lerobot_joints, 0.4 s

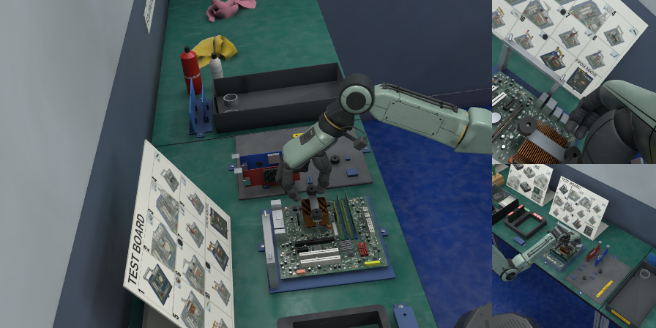R joints 4 10 101 10 -76 -15, 636 17 82, 0 0 -100, 98 21 0, 37, tips 14 24 149, 31 80 150, 8 81 150, -13 48 80. Torso joints 709. Base. Camera 490 1070 991, 20 -77 -61, -98 -16 -12
{"j1.pos": 3.6, "j2.pos": 10.5, "j3.pos": 100.9, "j4.pos": 9.7, "j5.pos": -75.7, "j6.pos": -15.3, "grip.pos": 33, "thumb_x.pos": 14.2, "thumb_y.pos": 24.1, "thumb_z.pos": 149.0, "index_x.pos": 30.9, "index_y.pos": 80.4, "index_z.pos": 149.6, "middle_x.pos": 8.4, "middle_y.pos": 80.9, "middle_z.pos": 149.9, "ring_x.pos": -13.5, "ring_y.pos": 48.2, "ring_z.pos": 79.6, "t1.pos": 708.5, "forward.pos": 0.0, "left.pos": 0.0, "turn_left.pos": 0.0}

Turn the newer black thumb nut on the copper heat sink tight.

{"j1.pos": 4.0, "j2.pos": 14.6, "j3.pos": 95.0, "j4.pos": 10.1, "j5.pos": -74.0, "j6.pos": -15.9, "grip.pos": 26, "thumb_x.pos": 23.0, "thumb_y.pos": 32.0, "thumb_z.pos": 148.8, "index_x.pos": 30.4, "index_y.pos": 81.2, "index_z.pos": 149.6, "middle_x.pos": 8.4, "middle_y.pos": 81.2, "middle_z.pos": 149.9, "ring_x.pos": -13.5, "ring_y.pos": 48.2, "ring_z.pos": 79.7, "t1.pos": 708.5, "forward.pos": -0.1, "left.pos": 0.0, "turn_left.pos": 0.1}
